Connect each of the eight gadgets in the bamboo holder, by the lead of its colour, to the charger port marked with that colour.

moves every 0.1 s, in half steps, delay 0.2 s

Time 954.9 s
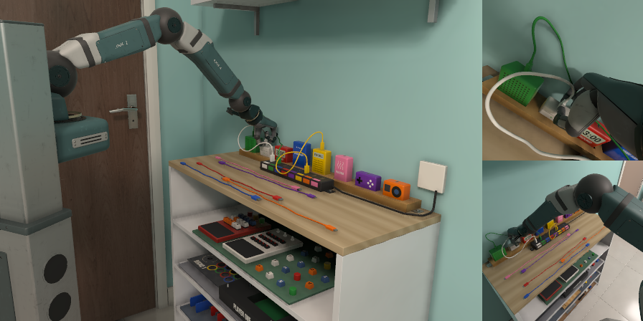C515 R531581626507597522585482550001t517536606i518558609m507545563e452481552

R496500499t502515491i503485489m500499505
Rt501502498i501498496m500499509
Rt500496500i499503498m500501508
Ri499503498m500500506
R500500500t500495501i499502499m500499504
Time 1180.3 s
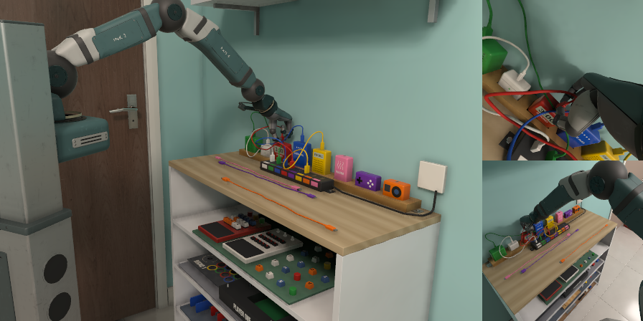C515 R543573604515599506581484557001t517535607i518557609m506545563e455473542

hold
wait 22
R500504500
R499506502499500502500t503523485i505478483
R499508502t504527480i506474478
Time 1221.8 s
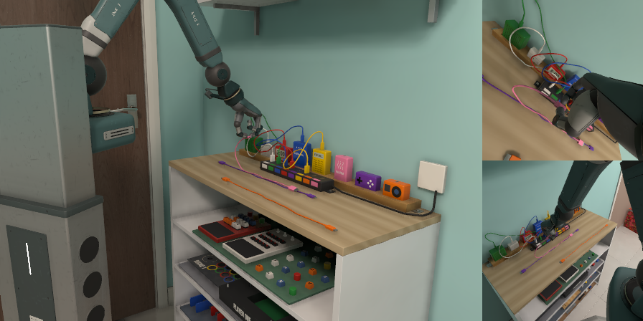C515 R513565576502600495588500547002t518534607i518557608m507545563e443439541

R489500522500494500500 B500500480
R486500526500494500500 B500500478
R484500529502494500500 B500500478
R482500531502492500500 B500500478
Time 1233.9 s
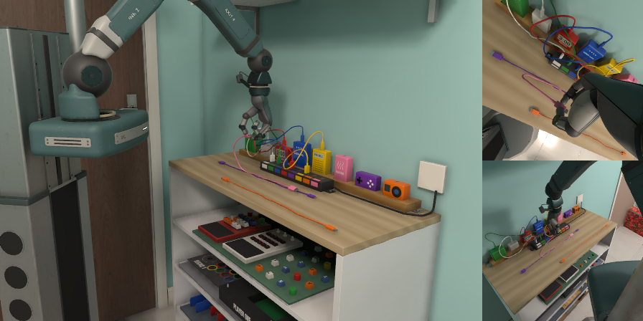C515 R510563566444580479575560529002t518534607i518557608m507545563e459447533

R480500539500490500500 B500500475
R478500540500490500500 B500500476
R478498541500490500500 B500500476
R480498539500490500500 B500500475
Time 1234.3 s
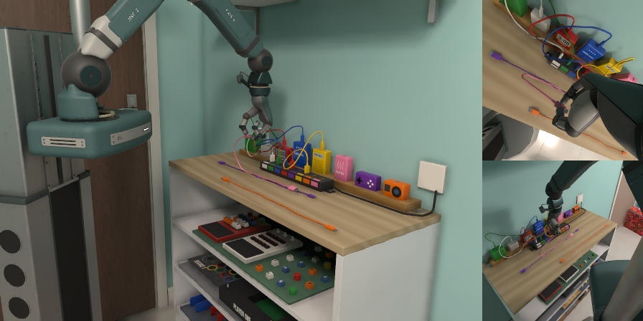C515 R510563566444580479575560528002t518534607i518557608m507545563e459448532

R482500538500490500500 B500500475
R480500537500490500500 B500500475
R479500539500490500500 B500500476
R479500539500492500500 B500500476
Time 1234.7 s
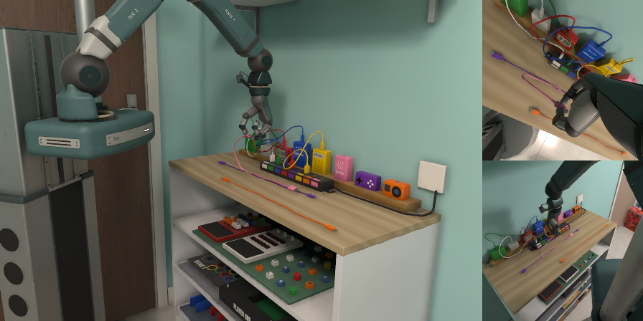C515 R510563566444580479575560528002t518534607i518557608m507545563e459448532

R481500538500492500500 B500500477
R481500538500490500500 B500500477
R480500538500490500500 B500500477
R481500536500490500500 B500500477
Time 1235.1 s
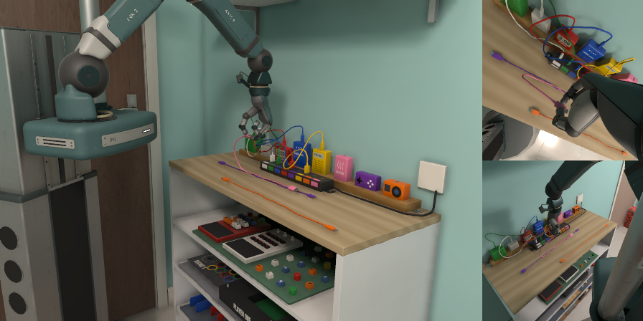C515 R510563566444580479575560528002t518534607i518557608m507545563e458448531

R482500535500492500500 B500500477
R481500534500492500500 B500500478
R481500537500492500500 B500500478
R482500537500490500500 B500500478
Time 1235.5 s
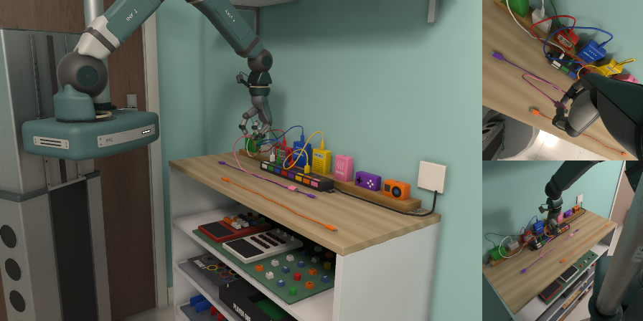C515 R510563566444580479575560528002t518534607i518557608m507545563e458449531

R481500535500490500500 B500500478
R482498533500492500500 B500500479
R482498534500492500500 B500500479
R483500534500492500500 B500500480
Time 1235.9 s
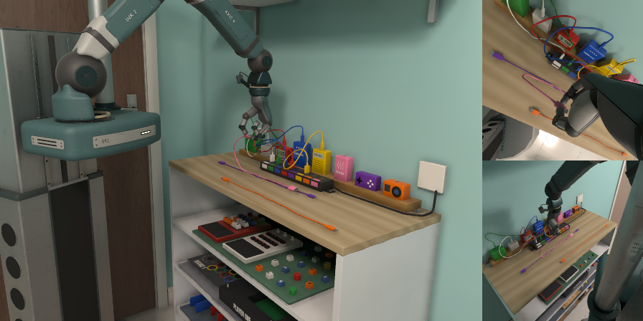C515 R510563566444580478574560529002t518534607i518557608m507545563e458449531

R484500532500492500500 B500500480
R482500532500492500500 B500500480
R483500530500492500500 B500500480
R483500531500492500500 B500500481
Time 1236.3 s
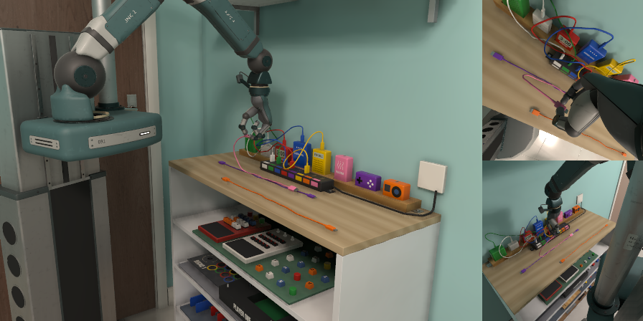C515 R510563567444580478574560529002t518534607i518557608m507545563e458450530

R484500531500492500500 B500500481
R484500531500492500500 B500500482
R485498529500492500500 B500500482
R485498530500494500500 B500500483
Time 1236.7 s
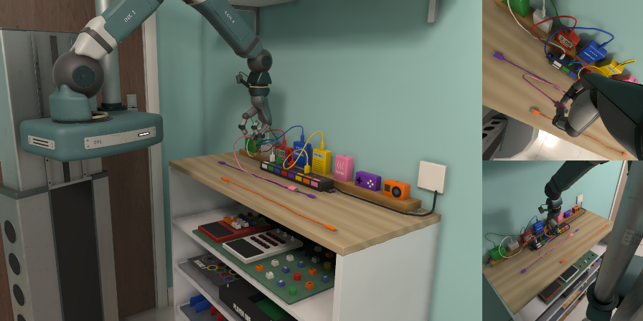C515 R509563567444580478574560529002t518534607i518557608m507545563e458450530

R486500528500494500500 B500500483
R486500526500494500500 B500500483
R484500526500494500500 B500500483
R485500526500494500500 B500500484
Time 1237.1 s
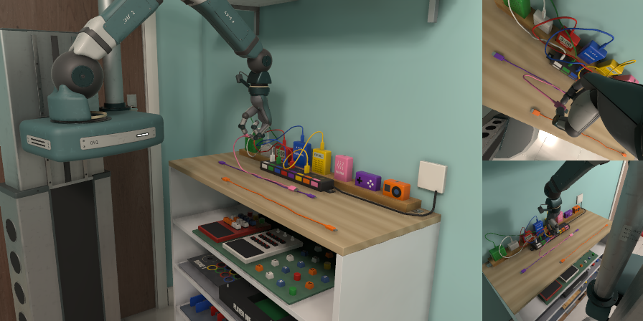C515 R509563567444580478574561529002t518534607i518557608m507545563e457451530

R485500527500492500500 B500500484
R487500525500492500500 B500500485
R487500525502494500500 B500500485
R488498525502494500500 B500500486
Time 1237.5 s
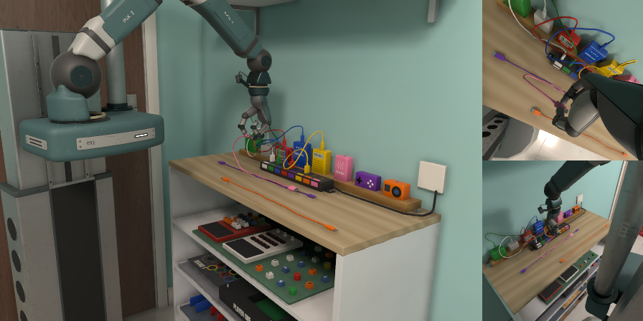C515 R509563567444580478574561529002t518534607i518557608m507545563e457451530

R488498523500494500500 B500500486
R488500523500494500500 B500500487
R488500521500496500500 B500500487
R488500521500496500500 B500500487
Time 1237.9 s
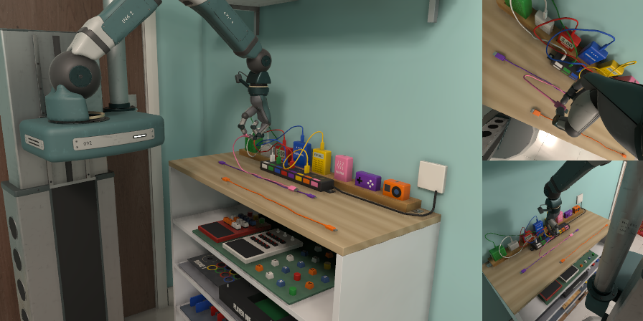C515 R509563568444580478574560529002t518534607i518557608m507545563e457451530

R488500520500496500500 B500500488
R490500519500494500500 B500500489
R491500520500494500500 B500500489
R489500518500496500500 B500500489
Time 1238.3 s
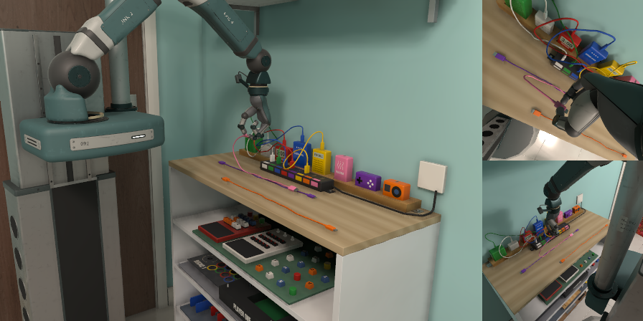C515 R509563568444580478574560529002t518534607i518557608m507545563e457452530

R490500516500496500500 B500500490
R490498516500496500500 B500500491
R491500516500496500500 B500500491
R491500516500496500500 B500500491
